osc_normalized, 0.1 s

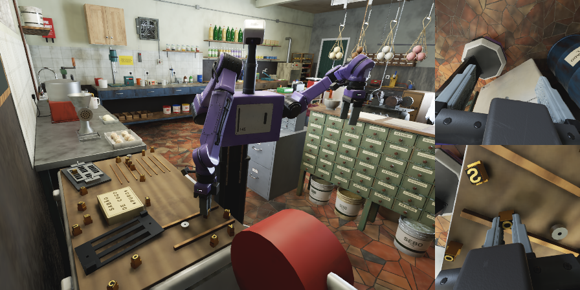R 420 -341 43, 0 0 -100, 76 -65 0, 17. L 400 290 338, 1 0 -100, 87 -50 1, 94. Base. Camera 1085 -561 562, -87 34 -36, 35 94 3

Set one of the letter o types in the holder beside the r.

[0.001, 0.000, 0.072, 0.000, 0.000, 0.000, 1.00, 0.000, 0.000, 0.000, 0.000, 0.000, 0.000, -1.00, 0.000, 0.000, 0.000]
